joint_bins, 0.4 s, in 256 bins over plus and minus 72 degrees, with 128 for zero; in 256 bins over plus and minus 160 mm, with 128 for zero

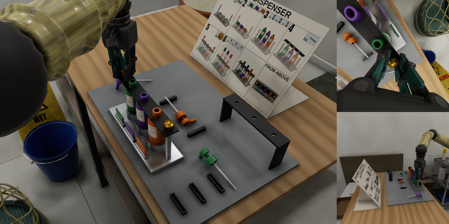R joints 121 25 68 104 -64 -77 21, 684 20 154, 0 0 -100, -76 66 0, 22. Torso joints 515. Camera 592 -684 653, 22 69 -69, 95 -30 0

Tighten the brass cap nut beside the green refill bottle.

137 124 117 129 136 137 205 24 128
